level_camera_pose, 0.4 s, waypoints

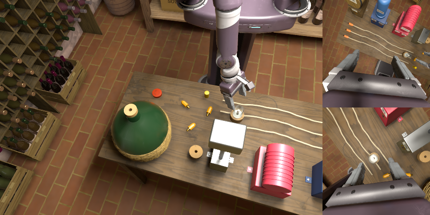R 189 858 472, 25 94 -22, -67 0 -74, 68. L 544 630 473, -3 93 -37, -100 0 7, 94. Base. Camera 1037, -12 88 47, 99 13 0
R547714368525594478433500426068 L636657368497593463400500507094 B500500500

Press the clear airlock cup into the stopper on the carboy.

R554726370526594479436500423068
